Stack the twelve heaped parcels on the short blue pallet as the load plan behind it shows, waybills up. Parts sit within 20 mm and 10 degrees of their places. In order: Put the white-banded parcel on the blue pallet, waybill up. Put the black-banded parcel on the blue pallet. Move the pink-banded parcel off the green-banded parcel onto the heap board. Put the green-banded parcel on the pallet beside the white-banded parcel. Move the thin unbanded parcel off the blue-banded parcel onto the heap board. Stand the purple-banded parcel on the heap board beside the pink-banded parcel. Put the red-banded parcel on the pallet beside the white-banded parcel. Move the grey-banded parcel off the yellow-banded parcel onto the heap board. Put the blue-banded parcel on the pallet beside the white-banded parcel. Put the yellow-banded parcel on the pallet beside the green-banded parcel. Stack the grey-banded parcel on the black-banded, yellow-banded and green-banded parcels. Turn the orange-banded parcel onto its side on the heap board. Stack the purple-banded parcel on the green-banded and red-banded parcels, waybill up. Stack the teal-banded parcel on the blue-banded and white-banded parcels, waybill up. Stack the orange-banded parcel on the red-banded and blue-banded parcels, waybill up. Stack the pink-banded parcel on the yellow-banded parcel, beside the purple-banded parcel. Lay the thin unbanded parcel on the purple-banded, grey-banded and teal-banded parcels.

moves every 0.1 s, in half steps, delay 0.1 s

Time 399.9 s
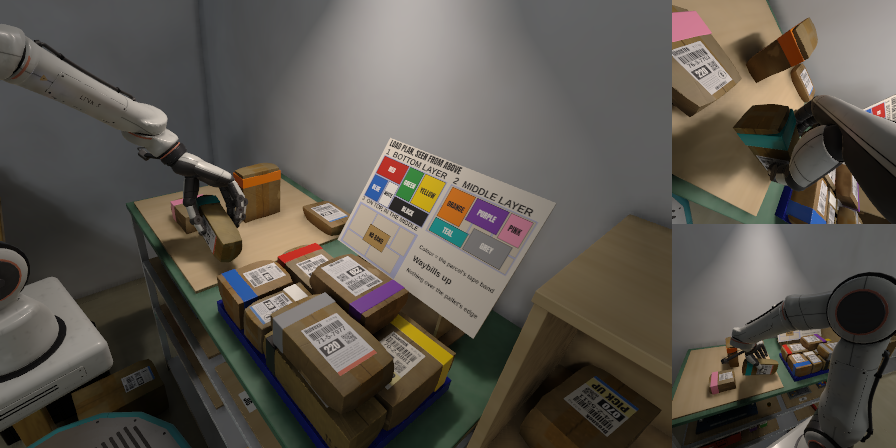C531 R427625460518591464576511565053t522529676i530604678m505604678r482604673l461602655e358511375

R550470507524502529500
R552472508527500527500
R552474508529500528500
R550476507530500526500
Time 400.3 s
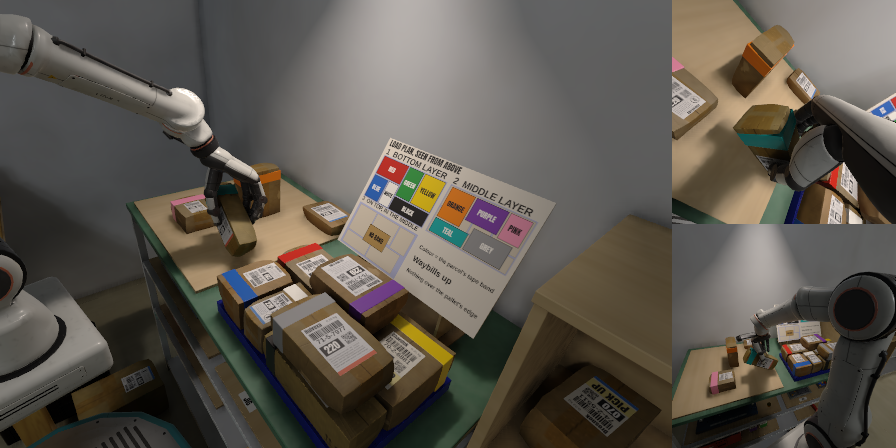C531 R437619463496598481572516567053t522529676i530604678m505604678r482604673l461602655e360511374

R550480507530500526500t498522495m501494498
R548484507530502524500
R548488507533502523500
R546492506533502521500
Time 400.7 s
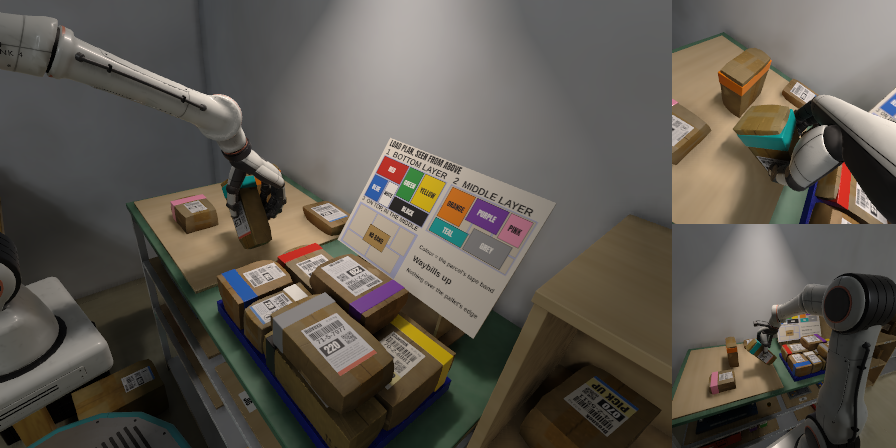C531 R448615466477597502569515571053t521529676i530603678m506604678r482604673l461602655e366512377

R546496506533504521500
R544498506533504521500
R542502507534504519500
R542506507536506518500t501522496r501496499
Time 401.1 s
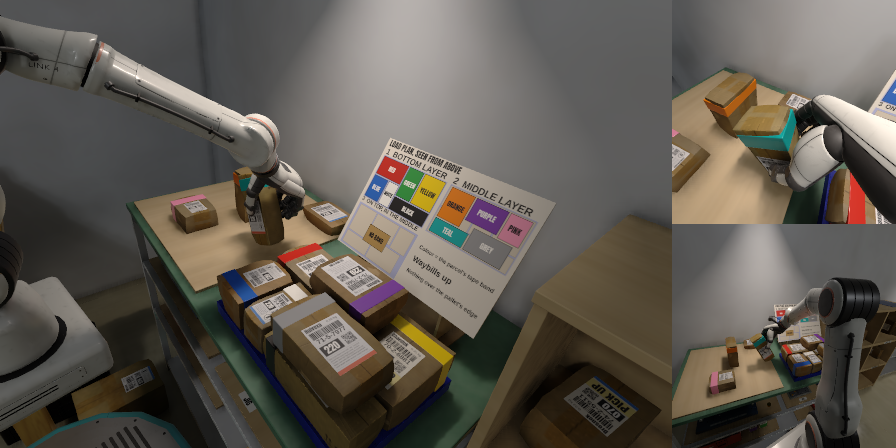C531 R458614469463589525569508572053t520529676i530603678m506604678r482604673l461602655e377514380

R540508506536510518500
R539510504534512517500
R536514505533512517500
R532526506531510514500
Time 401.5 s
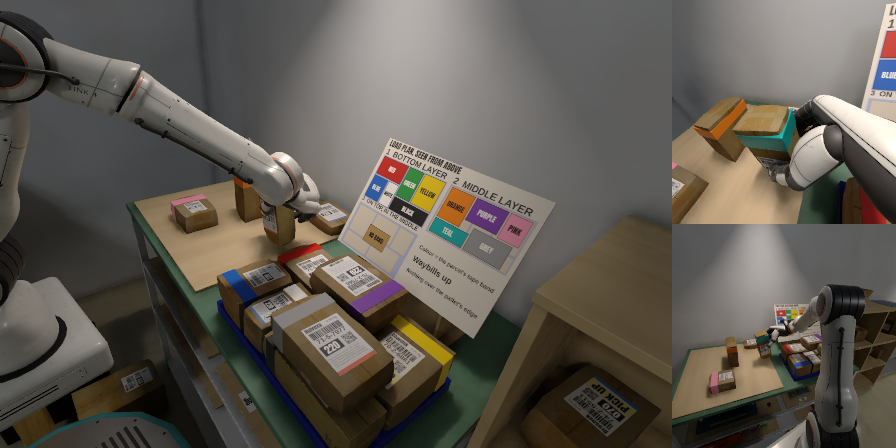C531 R467616471455575549572498569053t521529676i530603678m506604678r483604673l461602655e389519382

R528536505527510513500
R516538501517508507500
R502534501t501517497i499491498m500495499r500498500
R496520501502502501500t500506500i500497500m500498500r500499500
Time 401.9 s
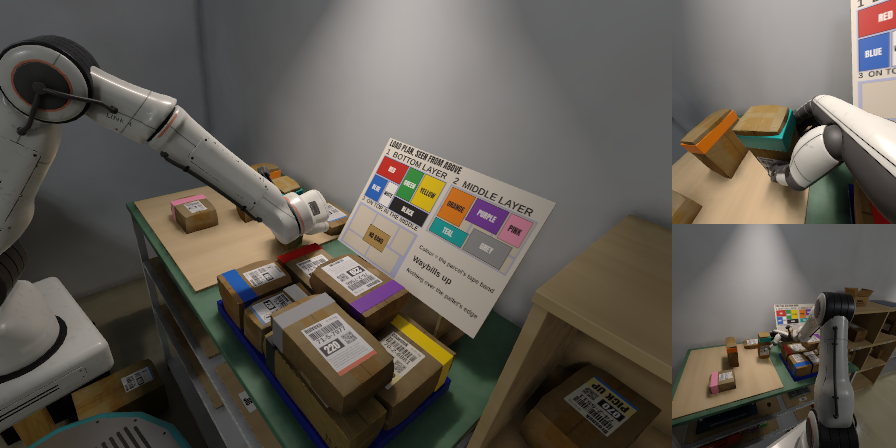C531 R472623473453562563576493564053t521529676i530603678m506604678r483604673l461602655e401525383

Rt500499500i500501500m500501500r500501500l500501500
Rt499499500i500501500m500501500r500502500l500502500
Rt499498500i500501500m500502500r500502500l500503500
Rt499498500i500501500m500502500r500502500l500503500
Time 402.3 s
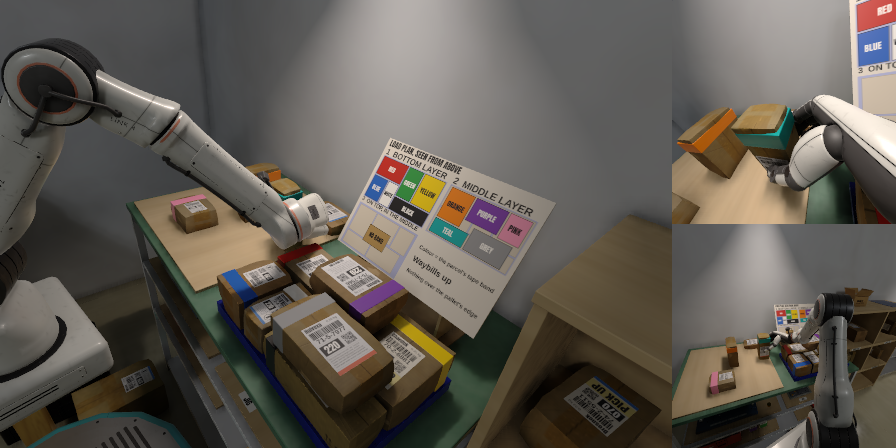C531 R472624473454562563577492564058t522527677i530606679m506606678r483606673l461603655e402526384

Rt499495500i500506500m500506500r500505500l500507500
Rt500490500i500512499m500511500r500510500l500514500
Ri500513499r500510500l501511500
Ri500507500m500505500l500508500
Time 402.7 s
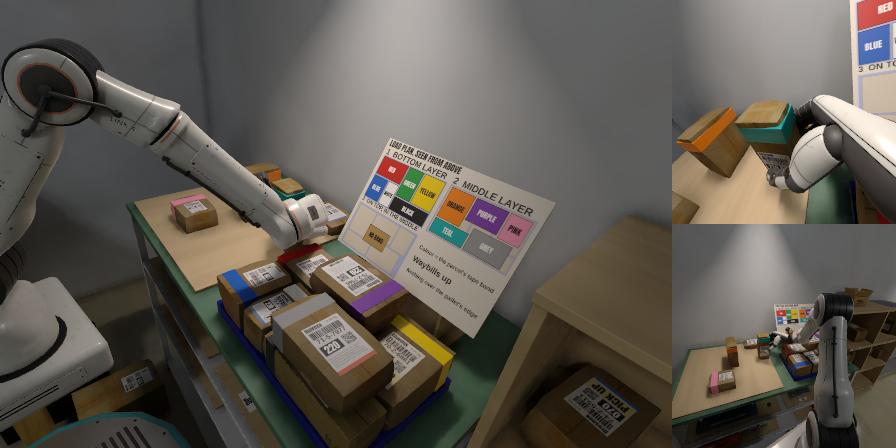C531 R472624473454562563577493564074t521519677i530615678m506615678r483614673l461615655e402526384

Ri500501500l500504500
Ri500498500
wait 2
Ri500499500
hold
R496498499
hold
R496496499
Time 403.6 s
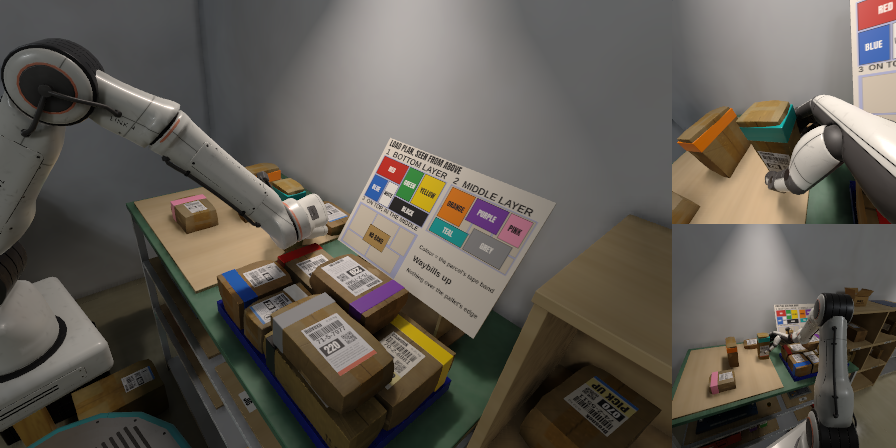C531 R472624473454562563577493564080t521516677i530617678m506617678r483618673l461620655e402526384

hold
hold
R514480483
R532460466
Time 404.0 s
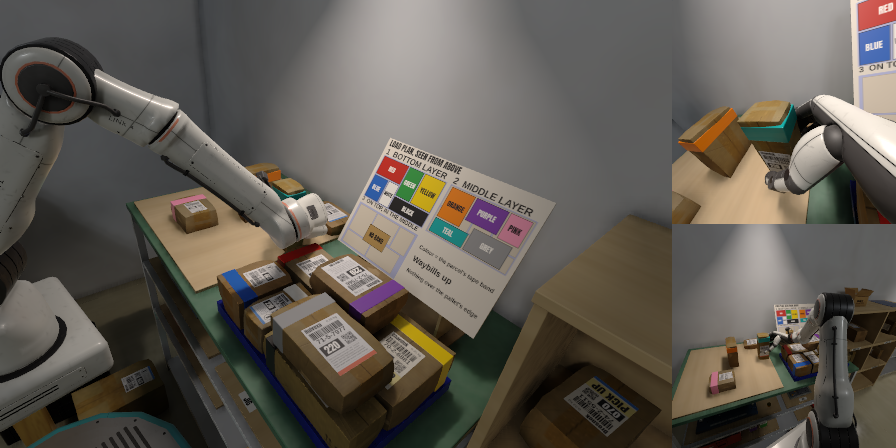C531 R471624473454562563577493564080t521516677i530617678m506617678r483618673l461620655e402526384

R548442448
R552434443
R541422456497500501500
R521414473494500505500t500497500i500503500m500503500r500503500l500503500
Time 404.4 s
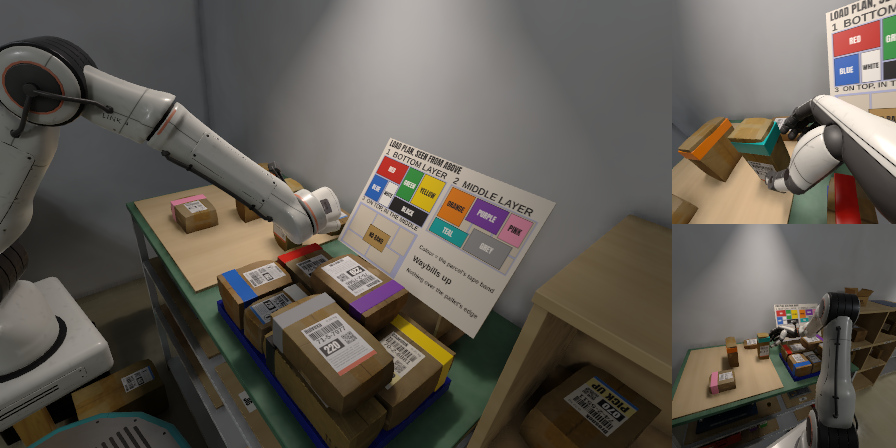C531 R481613464454562563577493563080t521516677i530617678m506617678r483618673l461620655e402525379

R497412489489504509500t500492500i500508500m500508500r500508500l500507499
R480418498483510515500
R467438504479516521500
R463458503481520521500
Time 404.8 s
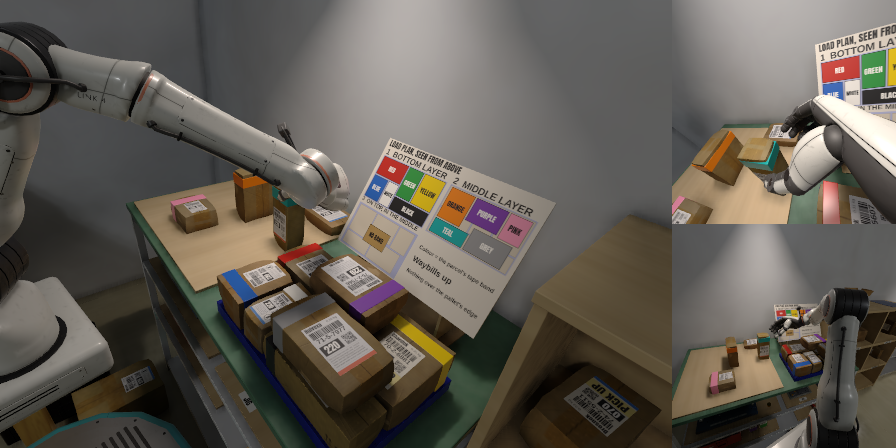C531 R482596460452563560580504560093t521509677i530624678m506624678r482624673l461627655e394520377

R462470501483526520500l500501500
R465476499488530517500
R465480499492534512500
R465486499493534510500
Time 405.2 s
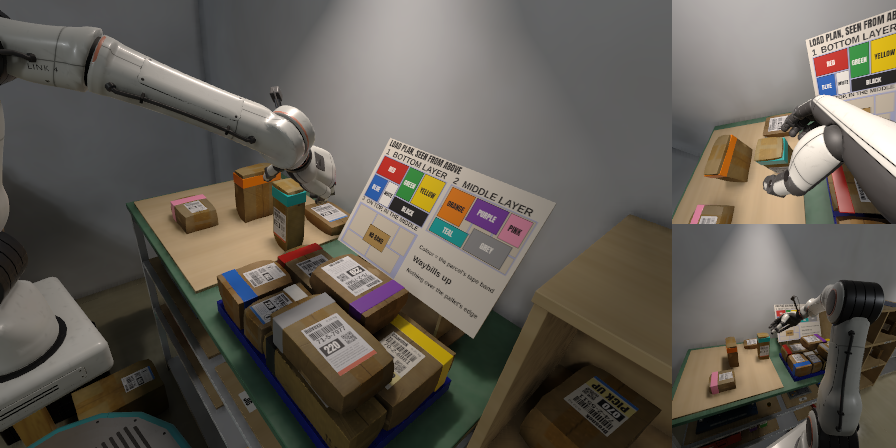C531 R475588461454563562588523542096t521508677i530625678m506625678r483626673l461628654e380515376

R465488499494536506500
R469494499493536502500
R469496499493536502500
R471498499494536500500
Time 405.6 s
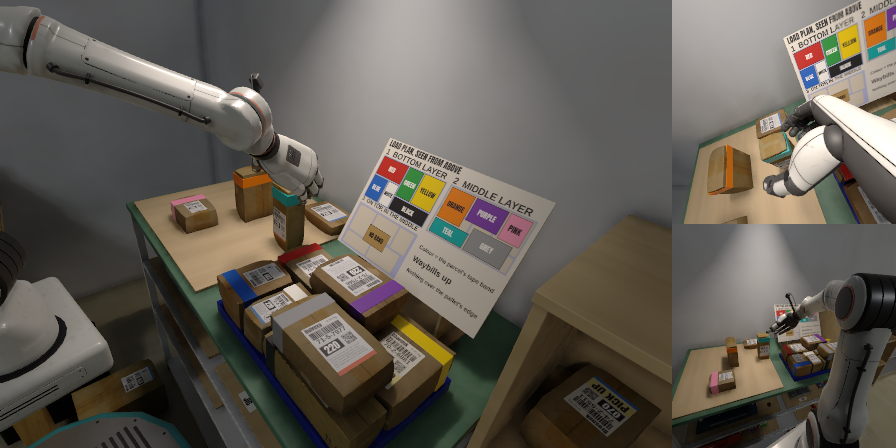C531 R468586461469564570595529515096t521508677i530625678m506625678r483626673l461628654e364511371

R475502500494534498500
R477504501494530498500
R479506500494528498500
R483508501495524496500
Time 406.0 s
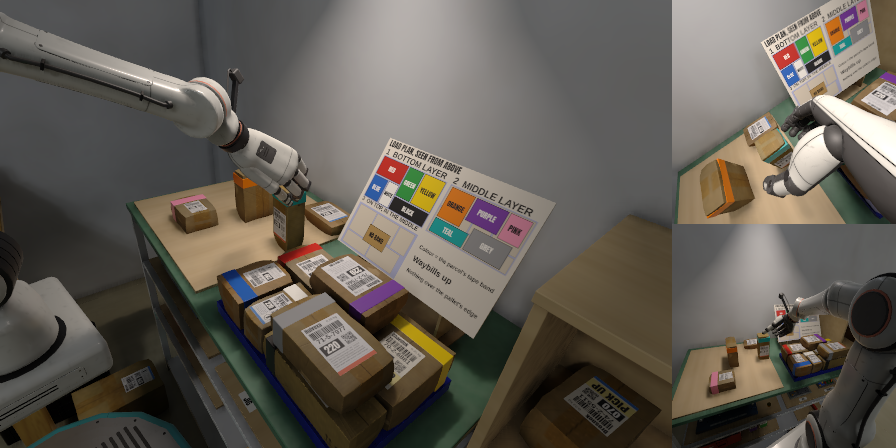C531 R464587461488567573595528490096t521508677i530625678m506625678r483626673l461628654e351511366

R485508502495522496500
R485510502494522498500
R485510502494522498500
R485512502495522496500
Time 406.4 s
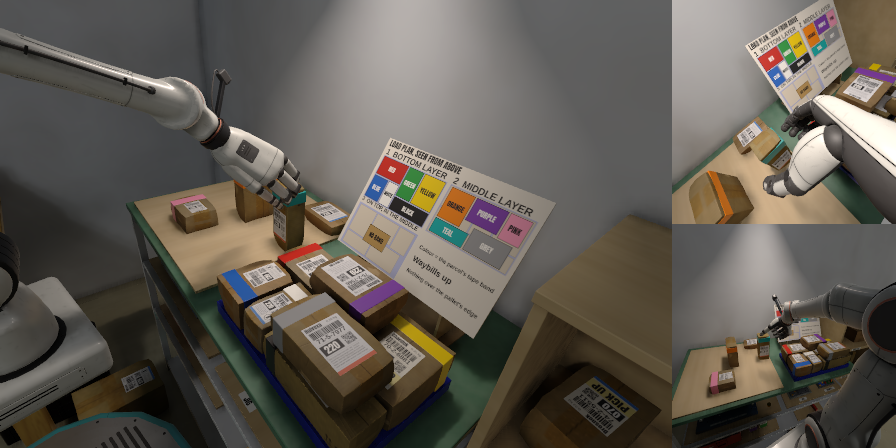C531 R461588461503569572593525472096t521508677i530625678m506625678r483626673l461628654e347511362

R487512502495522496500
R485516502493526496500
R483520501491530495500
R482522503492530493500
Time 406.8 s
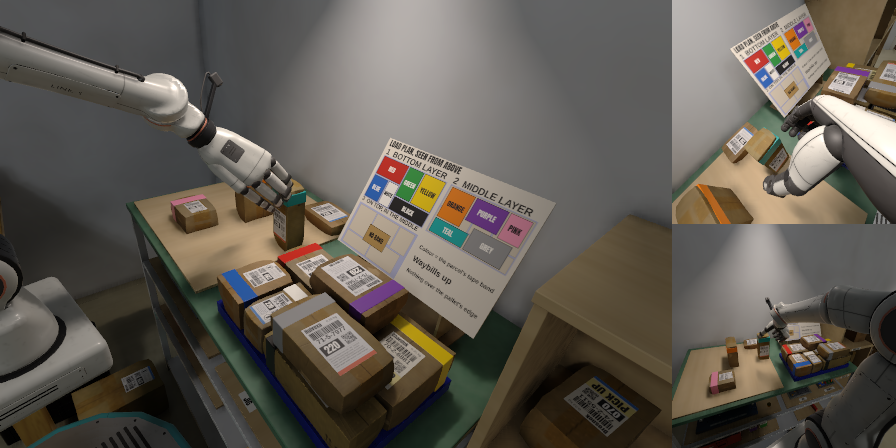C531 R458591461517572567587521455096t521508677i530625678m506625678r483626673l461628654e347511360

R484526505490532493500
R484526505489532494500
R486524504491530495500
R491518501493520496500
